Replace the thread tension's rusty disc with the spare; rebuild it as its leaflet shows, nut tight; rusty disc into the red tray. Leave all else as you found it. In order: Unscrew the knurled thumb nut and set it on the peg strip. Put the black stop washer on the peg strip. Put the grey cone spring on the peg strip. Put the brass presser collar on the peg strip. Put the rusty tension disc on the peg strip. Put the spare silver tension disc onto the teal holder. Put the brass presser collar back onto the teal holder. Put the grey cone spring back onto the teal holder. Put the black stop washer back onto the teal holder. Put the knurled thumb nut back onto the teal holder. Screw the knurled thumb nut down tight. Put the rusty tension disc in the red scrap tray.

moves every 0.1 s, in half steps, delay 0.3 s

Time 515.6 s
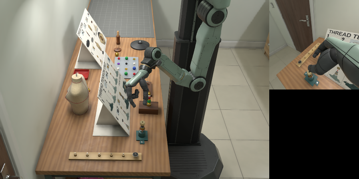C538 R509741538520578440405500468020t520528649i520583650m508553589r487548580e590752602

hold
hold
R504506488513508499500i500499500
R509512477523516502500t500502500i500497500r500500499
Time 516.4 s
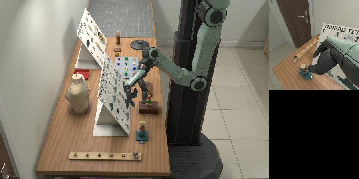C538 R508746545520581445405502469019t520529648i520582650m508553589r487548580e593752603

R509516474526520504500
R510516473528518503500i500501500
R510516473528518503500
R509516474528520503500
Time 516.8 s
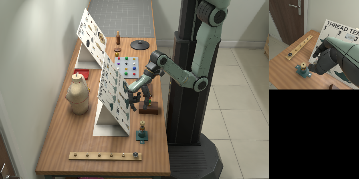C538 R510750539510592462401505485017t520530649i520582650m508552589r487548580e593752601

R509518474528520503500
R510518473528518503500
R509520477525516503500
R506524482518512503500
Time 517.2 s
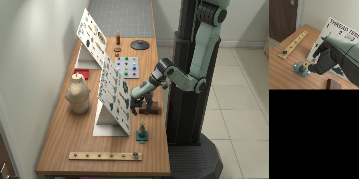C538 R512754534504598481400504501019t520529649i520583650m508553590r487548580e589752596

R503530490510506500500
R501534498
R502530501
R502522501
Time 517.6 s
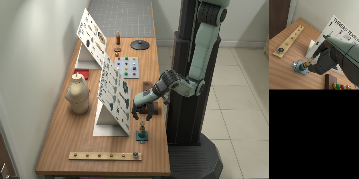C538 R514759530500600499401500514019t520529649i520583650m508553590r487548580e586750588

R500510500
hold
hold
R487500483t500502500i500498500
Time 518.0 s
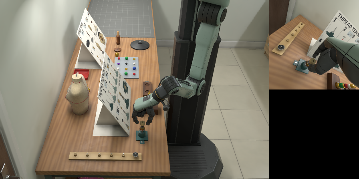C538 R514765530500600500401500515019t520529649i520583650m508553590r487548580e587751590

R477498471t500505499i500496499m500500499r500500499
R481498492t500502500i500499500m499500500r499500500
R491500526m500500501r500500501
R497498545499500502500m500500501r500500501
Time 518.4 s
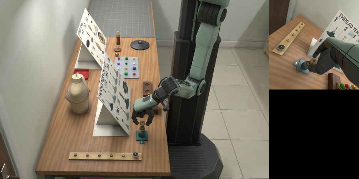C538 R513766529500600500401500514018t520530649i520582650m508553590r487548580e587751589

R507500549t494503499
R527502534
R543502509t491511498
R534502480t498504499
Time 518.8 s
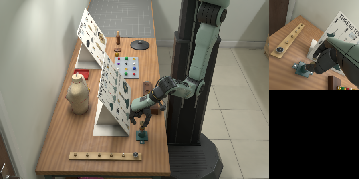C538 R510765530500600500401500514022t529525650i520581650m508552590r486548580e586751590

R517502463t501500500
R504500456i500499500
R495500455i501493499
R475502472i501489498
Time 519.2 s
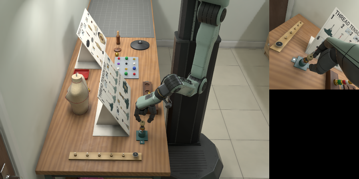C538 R517765533500600500401500515015t517533648i520582650m508552590r486548580e590752594

R456500496i501492498
R463498520i500499500
R483498537i500502501
R497498545
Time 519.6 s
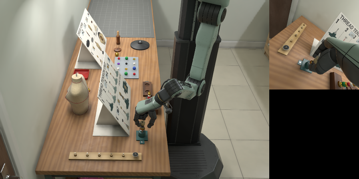C538 R515766525500600500401500515015t519532648i520581650m508552590r486548580e587750588

R506500546t494504499
R525502533t490509499
R542502510t493511498
R536500481t498504500
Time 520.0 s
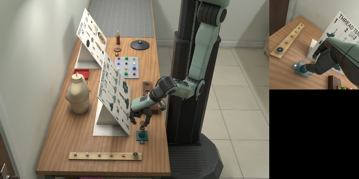C538 R511765530500600499401500514023t527524650i521581650m508552590r486548580e586751590

R518500461t501500500
R504500454t502498501
R495502455t502498500i501493499
R475502472i501489498
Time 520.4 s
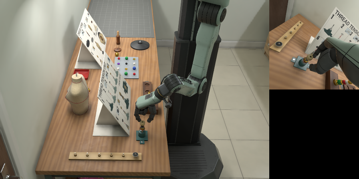C538 R517765533500600500401500515014t517534648i520581650m508552590r486548580e590752594

R456500496i501492499
R463498520i500499500
R483498537i500502500
R497498545
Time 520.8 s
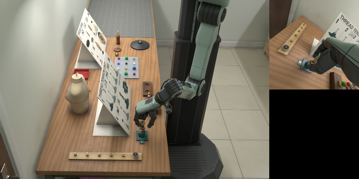C538 R515765525500600500401500515016t519532649i520581650m508552590r486548580e587750588

R506500546t494505499
R525502533t491510499
R543502509t493511498
R535500478t499503499
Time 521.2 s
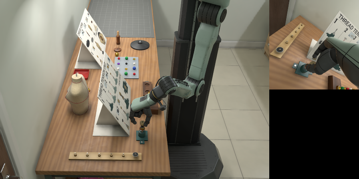C538 R511765530500600500401500514023t527524650i521580650m508553590r486548580e586751590

R515500462t501499500
R503500455t502498501
R495500455i501493500
R475500472i501490499
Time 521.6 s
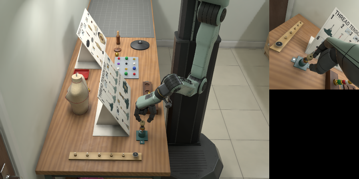C538 R517765533500600500401500515014t517534648i520581650m508553590r486548580e590752594

R456500496i501492499
R466500520i500499500
R484498536i500502500
R497498545
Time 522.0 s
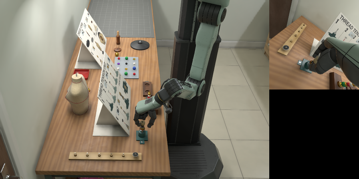C538 R515765525500600500401500515015t519532649i520581650m508552590r486548580e586750587

R505500548t494504499
R524502532t491509498
R541502508t494510497
R536500481t499503499
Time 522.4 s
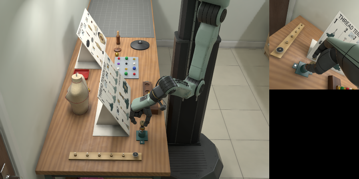C538 R511765530500600500401500514023t526524650i521580650m508552590r486548580e586751590

R517500463t502499500
R504500454t502498501
R495502455i501493500
R475502472i501490499
